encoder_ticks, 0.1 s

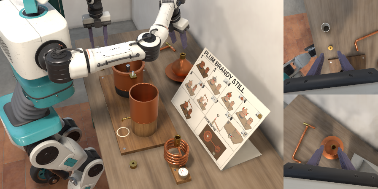R joints 88 16 -81 58 -106 79 31, 679 -114 186, 34 6 -94, 18 -98 0, 56. L joints 117 36 -121 118 -77 68 -36, 384 148 147, 0 0 -100, 94 -33 0, 54. Torso joints 301. Base. Camera -212 -1093 1053, 42 61 -67, 82 -57 -1
3053,2234,1123,2703,842,2943,2399,56,3379,2460,670,3395,1175,2821,1641,54,301,0,0,2048

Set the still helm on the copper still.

3028,2255,1118,2704,837,2916,2376,56,3379,2460,670,3395,1175,2821,1641,54,301,0,0,2048
